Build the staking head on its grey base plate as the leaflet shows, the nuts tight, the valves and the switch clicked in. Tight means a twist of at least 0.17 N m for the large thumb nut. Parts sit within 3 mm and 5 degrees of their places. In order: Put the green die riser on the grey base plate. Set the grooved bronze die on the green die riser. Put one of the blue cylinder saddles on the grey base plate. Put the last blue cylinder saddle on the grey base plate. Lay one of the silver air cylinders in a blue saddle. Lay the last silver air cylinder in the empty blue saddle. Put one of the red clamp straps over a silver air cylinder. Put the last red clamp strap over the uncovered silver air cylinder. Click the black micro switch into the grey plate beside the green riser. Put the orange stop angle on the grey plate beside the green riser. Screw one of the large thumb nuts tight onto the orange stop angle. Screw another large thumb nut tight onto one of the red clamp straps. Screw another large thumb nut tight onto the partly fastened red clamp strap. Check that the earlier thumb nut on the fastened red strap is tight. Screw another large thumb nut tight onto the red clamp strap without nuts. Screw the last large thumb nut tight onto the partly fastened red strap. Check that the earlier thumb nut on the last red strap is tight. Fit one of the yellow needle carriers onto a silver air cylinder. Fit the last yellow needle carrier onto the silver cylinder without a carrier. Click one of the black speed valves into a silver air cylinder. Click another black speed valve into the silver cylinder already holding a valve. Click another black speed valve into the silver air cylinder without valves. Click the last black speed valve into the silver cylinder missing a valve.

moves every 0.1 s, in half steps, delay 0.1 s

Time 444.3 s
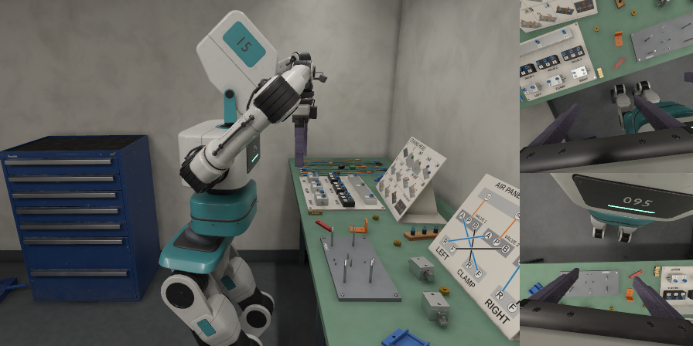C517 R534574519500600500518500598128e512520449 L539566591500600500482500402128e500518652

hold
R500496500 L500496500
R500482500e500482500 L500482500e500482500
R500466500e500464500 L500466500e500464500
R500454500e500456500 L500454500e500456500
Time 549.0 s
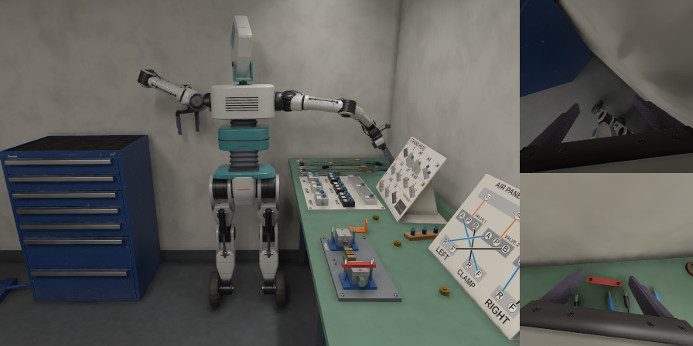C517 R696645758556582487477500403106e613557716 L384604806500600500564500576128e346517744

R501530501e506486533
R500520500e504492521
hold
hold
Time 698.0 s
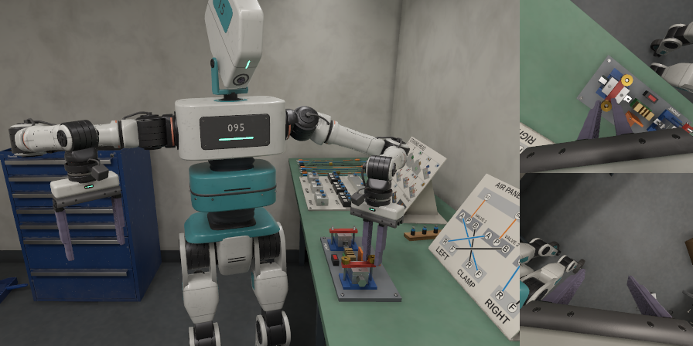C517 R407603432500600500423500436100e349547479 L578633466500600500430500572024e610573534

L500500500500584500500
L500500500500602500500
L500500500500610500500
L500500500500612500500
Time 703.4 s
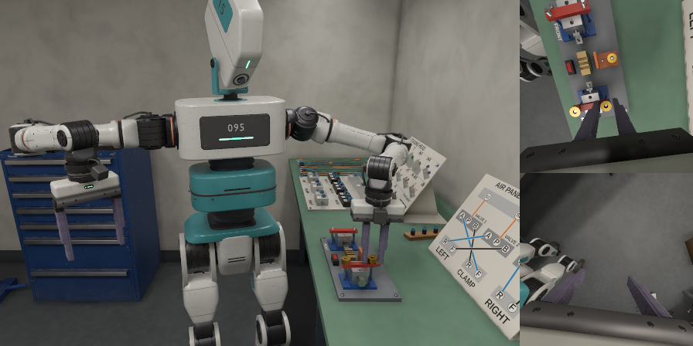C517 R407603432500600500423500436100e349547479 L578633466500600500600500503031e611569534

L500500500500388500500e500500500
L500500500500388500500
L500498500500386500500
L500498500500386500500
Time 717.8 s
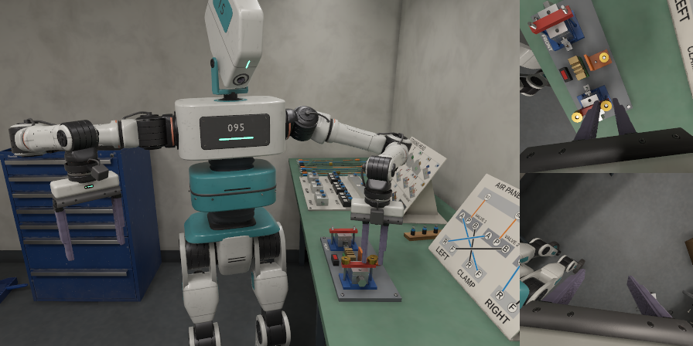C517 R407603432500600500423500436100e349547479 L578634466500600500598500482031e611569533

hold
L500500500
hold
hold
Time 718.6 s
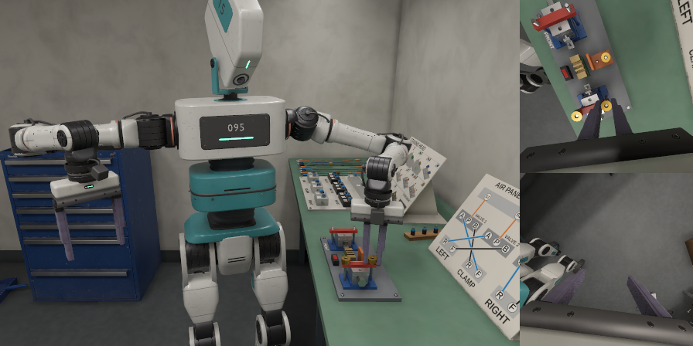C517 R407603432500600500423500436100e349547479 L578634466500600500595500470023e611569533

L500500500500602500500
L500500500500604500500
L500500500500606500500
L500500500500606500500
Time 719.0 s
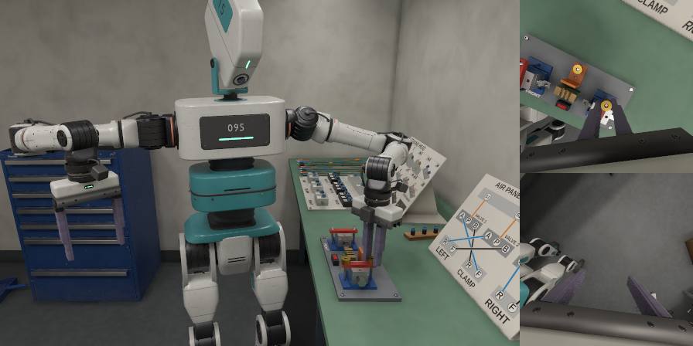C517 R407603432500600500423500436100e349547479 L578634466500600500547500412023e612568533

L500500500500604500500
L501500499500606500500
L501500499500606500500e502488496
L501500499500606500500
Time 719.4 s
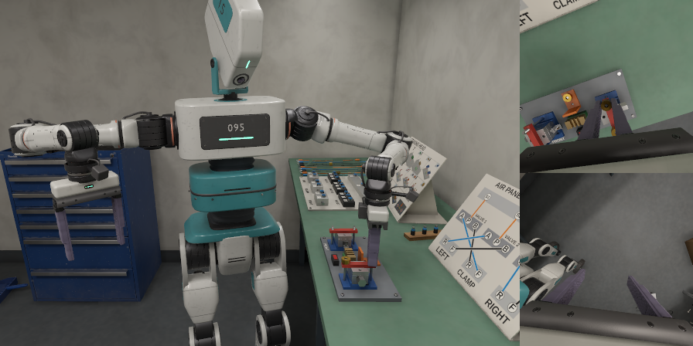C517 R407603432500600500423500436100e349547479 L578634466500600500470500405023e612567534

L500500500500600500500
L500500500500590500500
L500500500500566500500
L500500500500532500500
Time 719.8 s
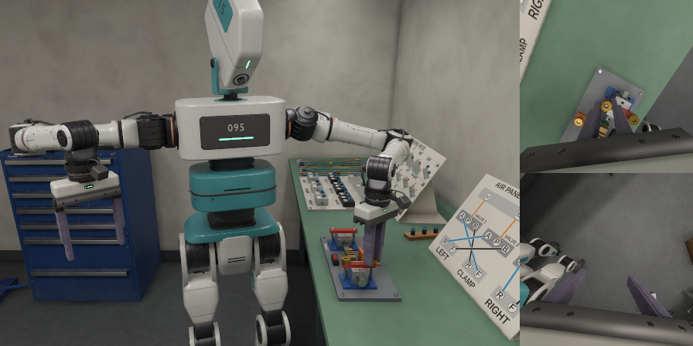C517 R407603432500600500423500436100e349547479 L578634466500600500416500446024e612565533

hold
hold
L500500500500520500500
L500500500500538500500
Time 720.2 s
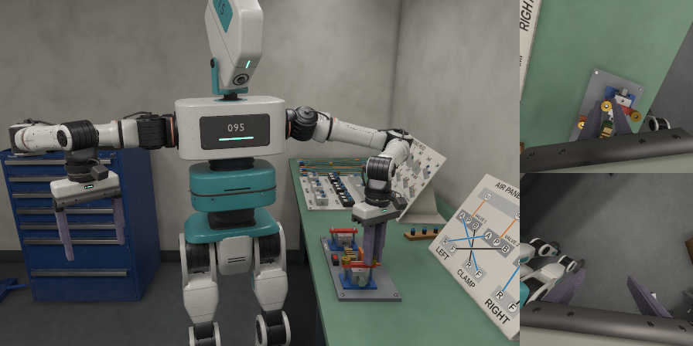C517 R407603432500600500423500436100e349547479 L578634466500600500411500454023e612565533

L500500500500546500500
L500500500500544500500
L500500500500528500500
hold
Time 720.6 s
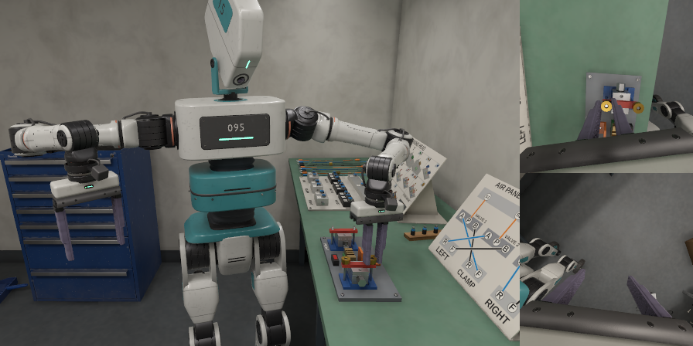C517 R407603432500600500423500436100e349547479 L578634466500600500402500482024e612565533

L500500500500504500500
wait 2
L500500500500502500510
L500500500500502500509
hold
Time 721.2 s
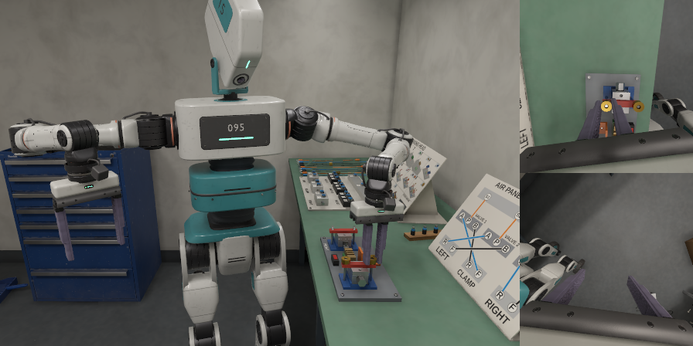C517 R407603432500600500423500436100e349547479 L578634466500600500401500484024e612565533

hold
hold
hold
hold
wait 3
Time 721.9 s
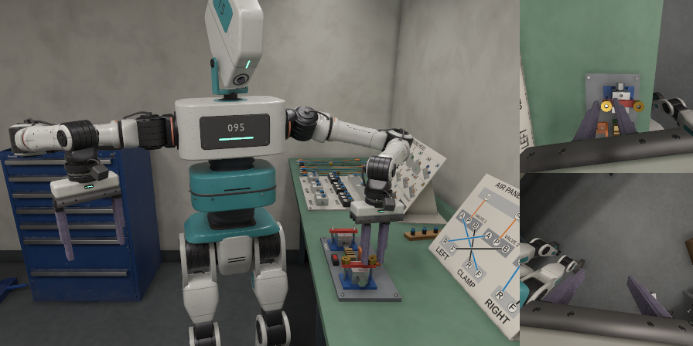C517 R407603432500600500423500436100e349547479 L578634466500600500401500485033e612565533

L501484501
L499464501500496500500
L489454500500472500500
L479456501501448499500
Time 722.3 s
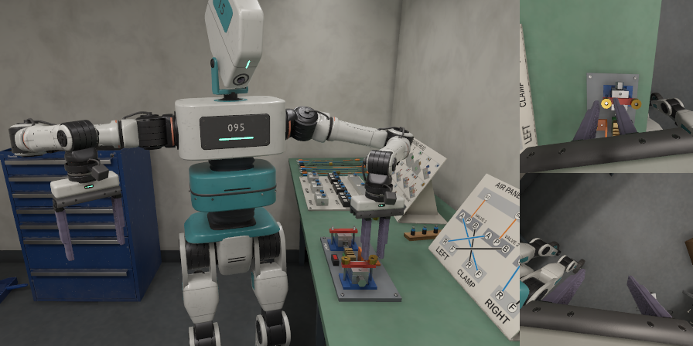C517 R407603432500600500423500436100e349547479 L578629466500600500402500481033e613564533

L470470500501430499500
L466484502501418501500
L466496502501414501500
L466502502500412500500
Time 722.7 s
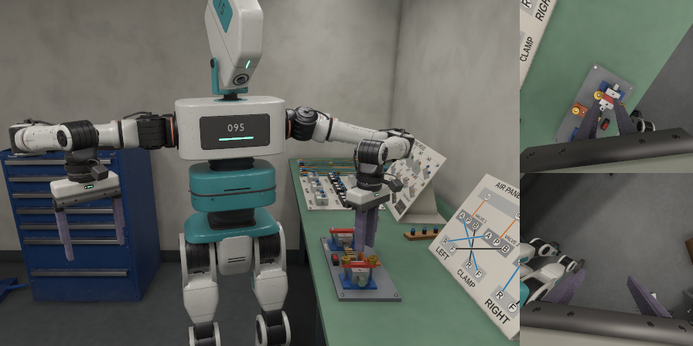C517 R407603432500600500423500436100e349547479 L571623466500600500426500432033e612565529

L466504502500412500500
L466506502500414500500
L467512500500416500500
L470520500500424500500
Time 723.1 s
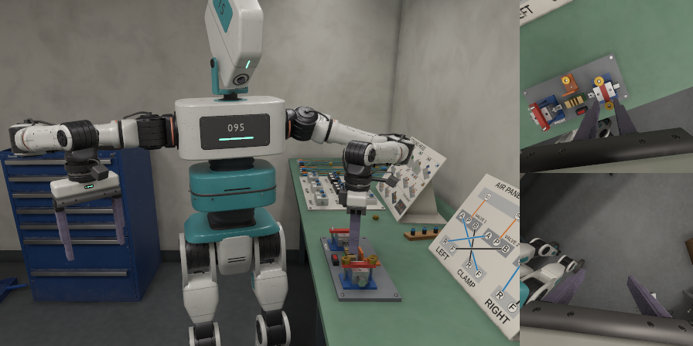C517 R407603432500600500423500436100e349547479 L564624467500600500483500401033e610568525

L482532501500450500500
L492538500500478500500
L497536500
L500528500499498501481
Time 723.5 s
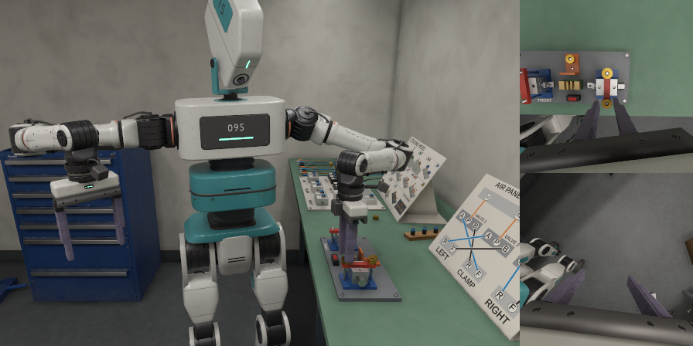C517 R407603432500600500424500436100e349547479 L560631467500600501515500401033e609573523

L500514500
hold
L500500500
hold
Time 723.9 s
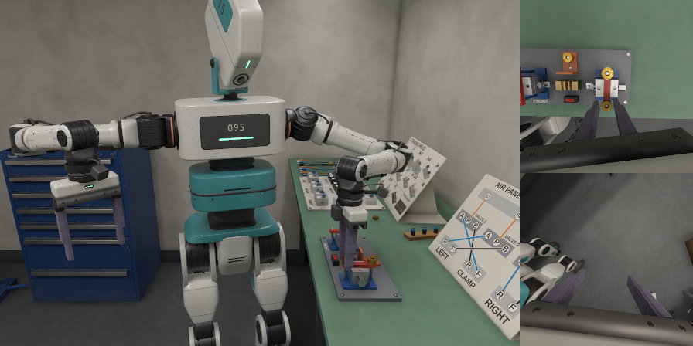C517 R407603432500600500423500436100e349547479 L560634467500600500515500401024e608574524

hold
L500500503500504500500
L500500503500518500500
L500500503503532500500
L499500501503536500500
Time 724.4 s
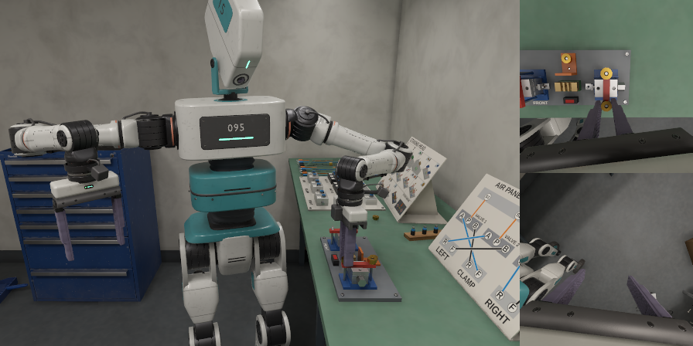C517 R407604432500600500423500436100e349547479 L560634467500600499510499401024e609573524

L499500501500532500500
L499500501500518500500
hold
hold
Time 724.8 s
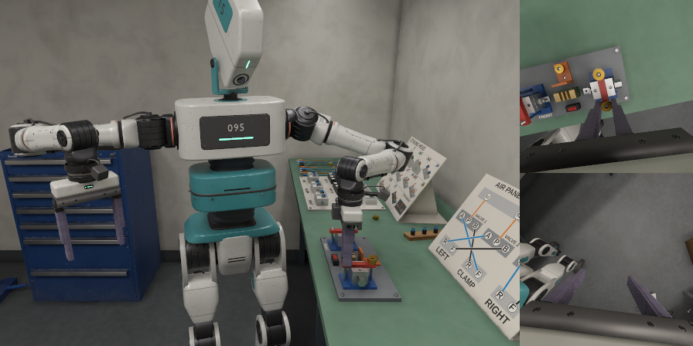C517 R407604432500600500423500436100e349547479 L560634467500600500490500400023e609573524

L499500501500518500500
L499500501500532500500
L500500503501536501500
L500500503501534501500
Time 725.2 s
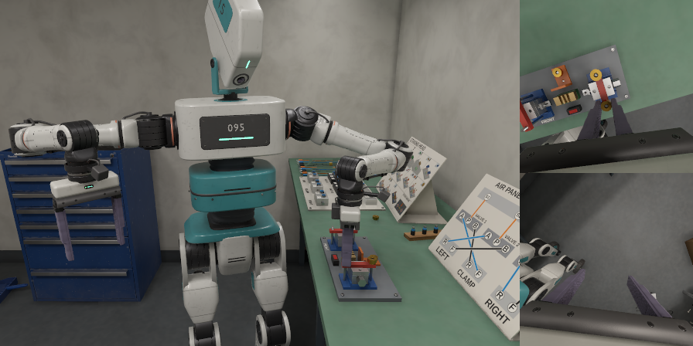C517 R407604432500600500423500436100e349547479 L560634467500600500480500402024e609573524

L500500503500522500500
hold
L501500501501504499500
hold
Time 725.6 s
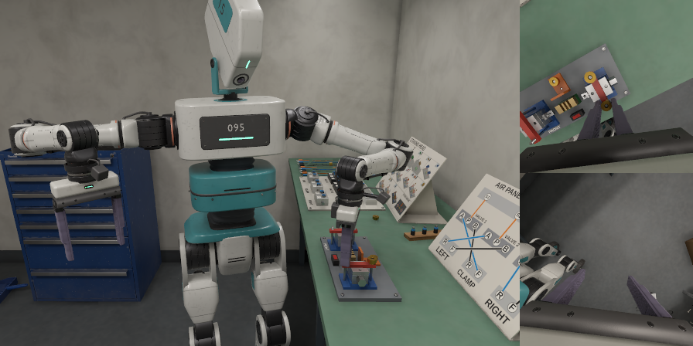C517 R407604432500600500423500436100e349547479 L560634467500600500465500406024e609572524

hold
L501500501500500500510
L501500501500500500509
hold
hold
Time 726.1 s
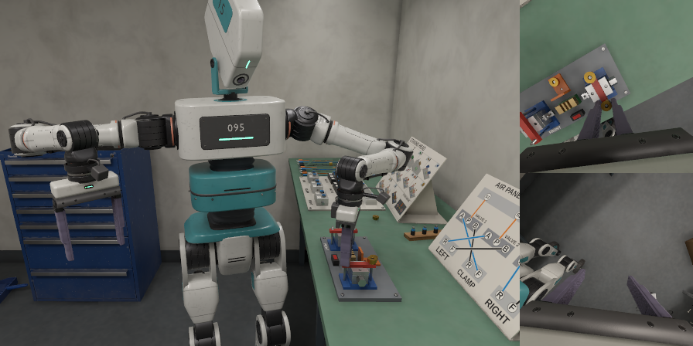C517 R407604432500600500423500436100e349547479 L560634467500600500464500407032e609572524

hold
hold
L500478500
L504458504500496500500e506478497
L530454524500474500500
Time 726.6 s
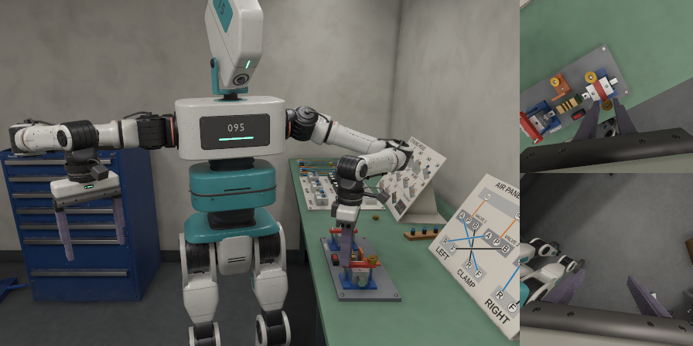C517 R407603432500600500423500436100e349547479 L560632467500600500464500407033e609572524

L561462547500450500510
L581484566501432501500
L591506574501424501500
L595516575501420499500
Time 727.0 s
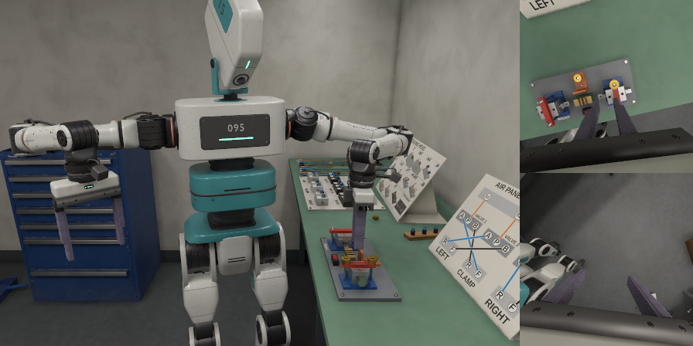C517 R407603432500600500424500436100e349547479 L572624476500600500497500400037e613561539

L597518577501420499500
L597518577500420500500
L598516575500420500500
L597516574500420500500e467438564
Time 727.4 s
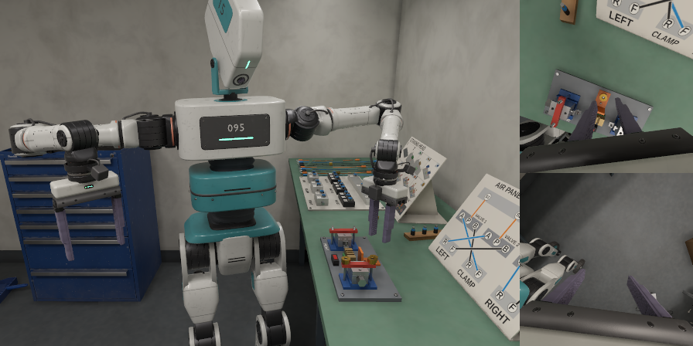C517 R407603432500600500423500436100e349547479 L593628493499600500555500417043e611541563

L590516569500424500500
L576514560501436499500
L562512552501450499500
L543506534501464499500
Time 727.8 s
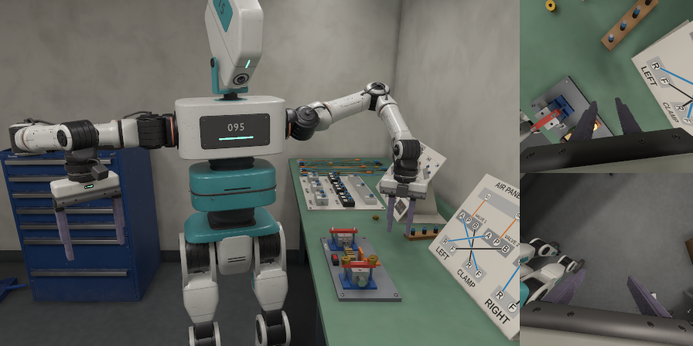C517 R407603432500600500423500436100e349547479 L612632508499600500591501460043e604530574

L528504521501478499500
L514502509499490499500
hold
hold
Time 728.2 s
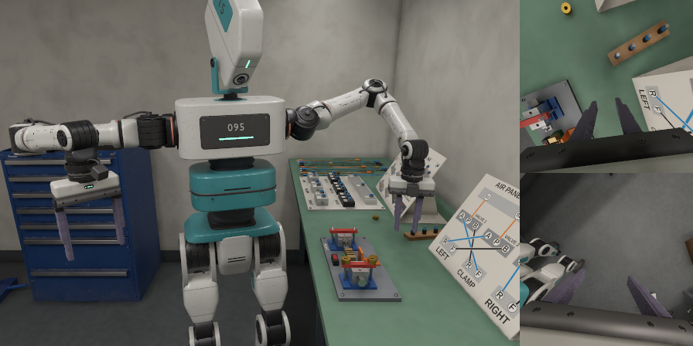C517 R407604432500600500423500436100e349547479 L619633513500600500598500478043e603527576

hold
B499500500
B495500499
B487500496
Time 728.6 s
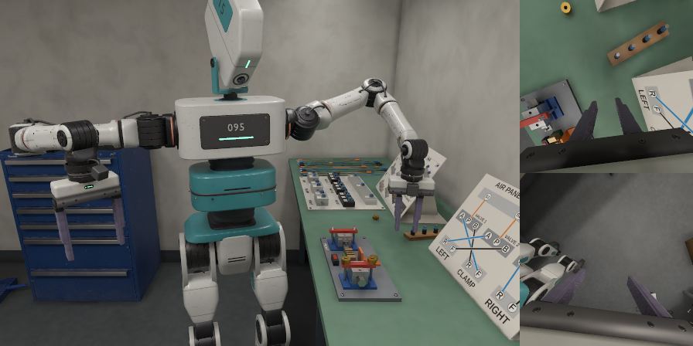C517 R407604432500600500423500436100e349547479 L619633513500600499598500478043e602527577

B478500493
B470500490
L500500503 B462501488
B454501486
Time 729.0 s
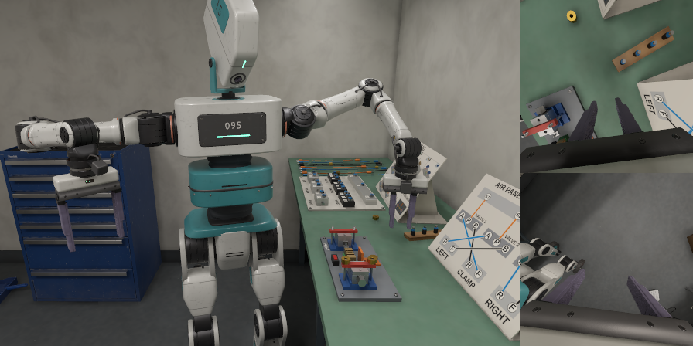C517 R402604444500600500422500438100e346547490 L616633520500600500597500476043e601527583

B447501484
L500498503500500500500 B442501481
B438501480
L499500499 B435501479
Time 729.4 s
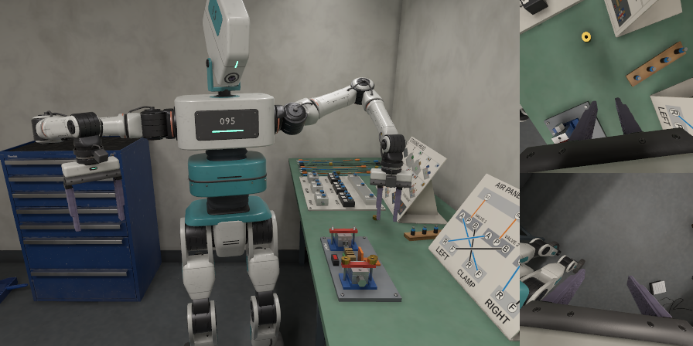C517 R392604471500600500419500442100e339547518 L609633537500600500596500470043e598527598

B433501479
B432501478
B432501478
B433502479
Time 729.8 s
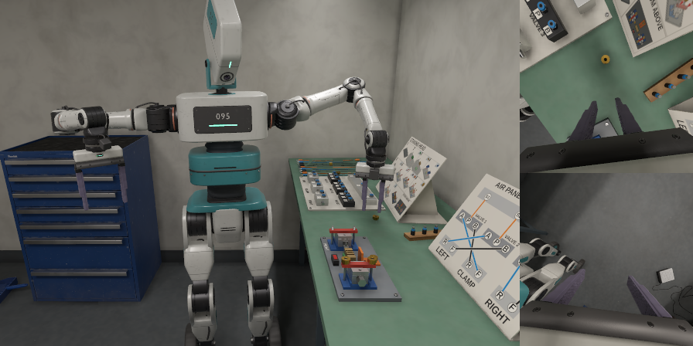C517 R381604506500600500415500447100e332547556 L602633557500600500593500464043e596527619

R500500500 B436502480
B440501481
B444501482
L500500500 B450501484
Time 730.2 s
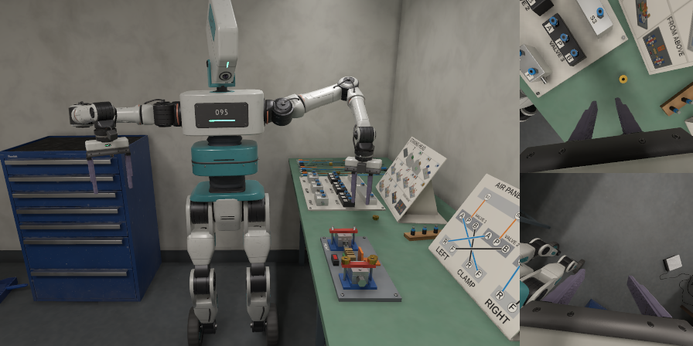C517 R373603540500600500412500453100e327547594 L597633576500600500591500459043e594527639

B457500486
B464500489
B472500491
B480500494
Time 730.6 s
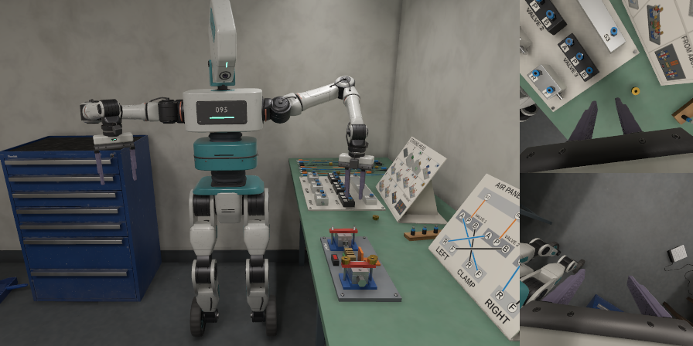C517 R369603562500600500410500456100e325547619 L595633590500600500589500455043e594527653

B489500497
B497500501
B501500509
B501500521
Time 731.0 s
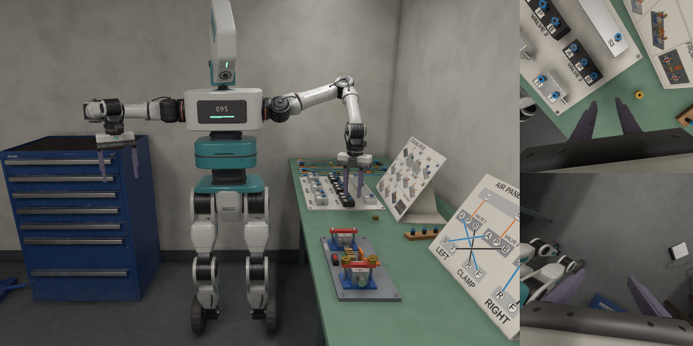C517 R369603566500600500410500456100e325547626 L594633593500600500589500455043e594527658

L501500501 B500500532
R503498500 L503500503 B499500543
B499500552
R501500499 B500500560
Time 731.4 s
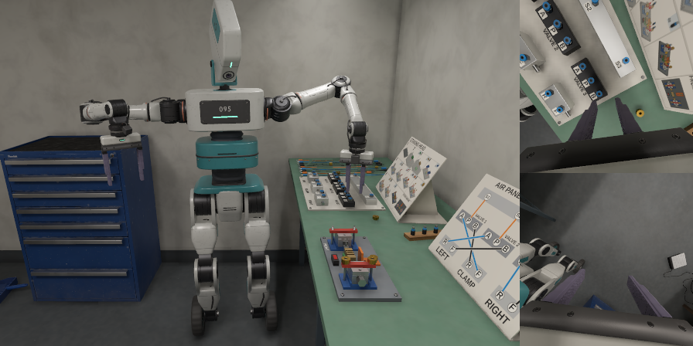C517 R379603556500600500415500447100e328547613 L600633608500600500594500465043e593527670

L500500503 B500500566
B500500571
B500500575
B500500577
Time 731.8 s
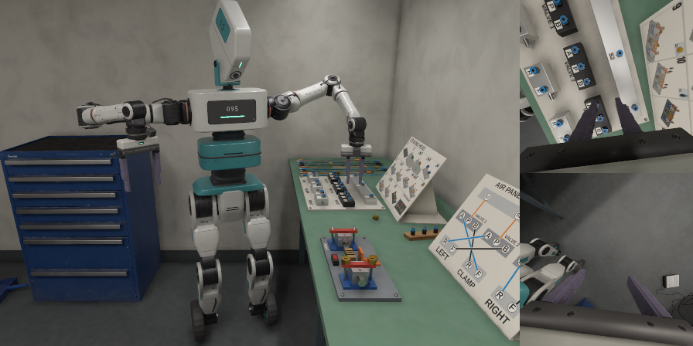C517 R401603541500600500428500430100e338547587 L606633638500600500599500485043e587527696

R501500499 B500500576
B500500574
B500500570
B500500565
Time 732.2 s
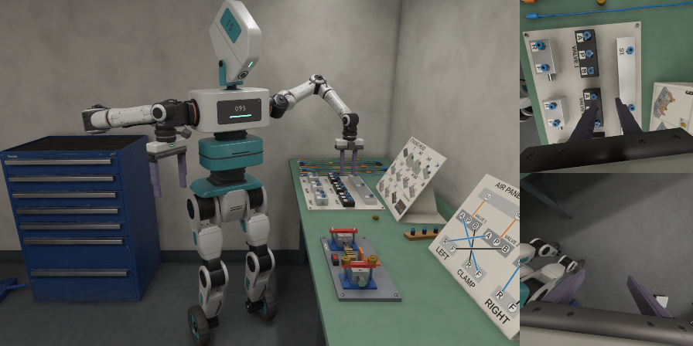C517 R429603530500600500446500416100e357547560 L606633672500600499600500508043e573527724

B500500558
R499500501 B500500550
L501500499 B500500540
B500500529
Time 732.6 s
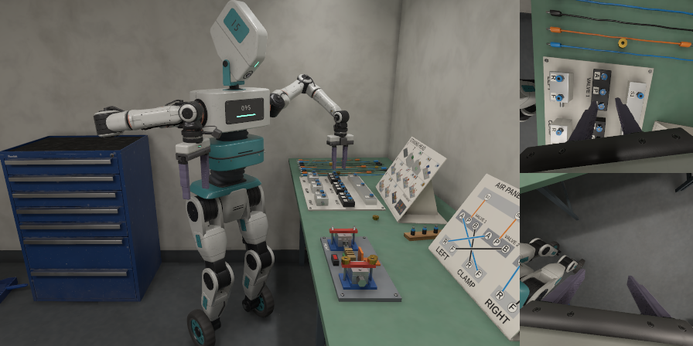C517 R450603526500600500461500408100e375547543 L600633696500600499597500525043e558527743

R499500499 L500500497 B500500518
hold
R497500500
hold
